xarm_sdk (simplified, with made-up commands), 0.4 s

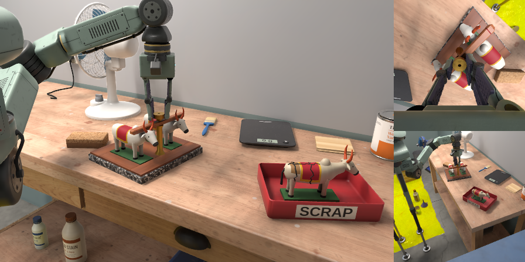R 624 -125 144, 0 0 -100, -45 89 0, 27. Base. Camera -98 -557 417, 85 38 -36, 42 -91 2
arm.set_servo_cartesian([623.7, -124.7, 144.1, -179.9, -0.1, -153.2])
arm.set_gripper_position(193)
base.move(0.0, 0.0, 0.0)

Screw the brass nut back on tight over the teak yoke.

arm.set_servo_cartesian([622.8, -124.3, 144.1, -179.4, 0.0, -204.9])
arm.set_gripper_position(143)
